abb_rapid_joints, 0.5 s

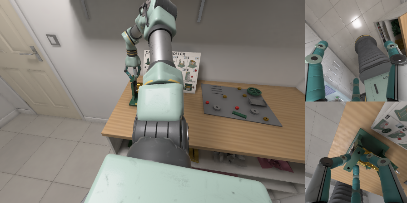R joints -11 122 -42 71 -53 67 -63, 277 -737 176, 3 -3 -100, -100 0 -3, 26, tips 0 -23 146, 18 10 146, -17 10 145. L joints 129 10 -94 75 -99 129 -68, 452 10 433, 0 0 -100, 0 -100 0, 142, tips 0 82 147, 71 -41 147, -71 -41 147. Torso joints 399. Base. Head -80 42. Camera 40 -86 581, 13 -73 -67, -98 -18 0
T_ROB_R: MoveAbsJ [-11.3,122.0,-42.1,71.4,-52.6,67.3,-62.9], vmax, fine, tool0;
T_ROB_R: g_MoveTo 26.3;
T_ROB_R: Set_thumb [0.0,-23.5,146.4];
T_ROB_R: Set_index [17.9,10.4,145.6];
T_ROB_R: Set_middle [-16.7,9.6,145.0];
T_ROB_L: MoveAbsJ [129.2,10.3,-93.7,75.1,-99.3,128.7,-68.4], vmax, fine, tool0;
T_ROB_L: g_MoveTo 142.1;
T_ROB_L: Set_thumb [0.0,82.0,146.6];
T_ROB_L: Set_index [71.1,-41.0,146.5];
T_ROB_L: Set_middle [-71.1,-41.0,146.5];
Set_torso [399.1];
Set_base [0.0,0.0,0.0];
Set_head [-79.9,42.1];

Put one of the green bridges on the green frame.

T_ROB_R: MoveAbsJ [-11.7,121.3,-41.8,71.6,-52.6,66.3,-62.2], vmax, fine, tool0;
T_ROB_R: g_MoveTo 10.9;
T_ROB_R: Set_thumb [0.0,-15.1,143.5];
T_ROB_R: Set_index [18.8,5.7,145.1];
T_ROB_R: Set_middle [-15.7,3.5,143.5];
T_ROB_L: MoveAbsJ [129.2,10.3,-93.7,75.2,-99.3,128.7,-68.3], vmax, fine, tool0;
Set_base [0.2,0.0,0.0];
Set_head [-79.8,42.1];
